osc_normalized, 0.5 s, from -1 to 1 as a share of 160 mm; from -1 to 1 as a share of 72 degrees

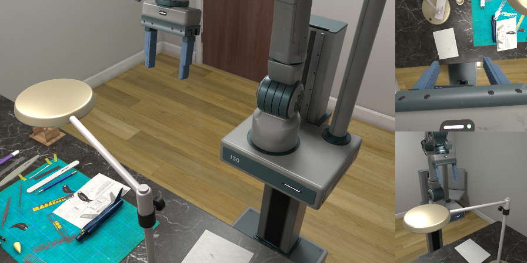R 449 -74 538, 24 5 -97, 3 -100 -4, 79. Camera 948 409 902, -62 -50 -61, -63 78 0

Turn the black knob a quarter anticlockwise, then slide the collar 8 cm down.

[0.275, 0.328, -0.267, 0.021, -0.276, 0.015, -0.16]
